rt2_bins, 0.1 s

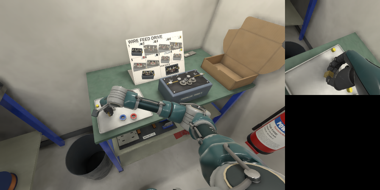R 547 7 882, -1 0 -100, 90 44 -1, 13, tips 15 32 125, 24 59 126, 7 61 125, -10 40 66, -22 39 60. Camera 128 -31 1441, 63 -24 -74, -36 -93 0

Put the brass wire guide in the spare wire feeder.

0 128 128 128 128 128 128 255 128 127 128 128 129 128 128 127 128 128 128 128 128 128 128
